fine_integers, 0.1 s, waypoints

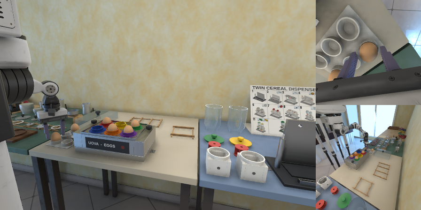R 548 201 47, 0 1 -100, -86 50 0, 53. Base. Camera -29 -446 370, 94 23 -23, 24 -97 1
54807,20134,4673,-15637,27195,115,5256,0,0,0

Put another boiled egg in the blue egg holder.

54812,20136,4693,-15564,27240,76,4956,6,7,1
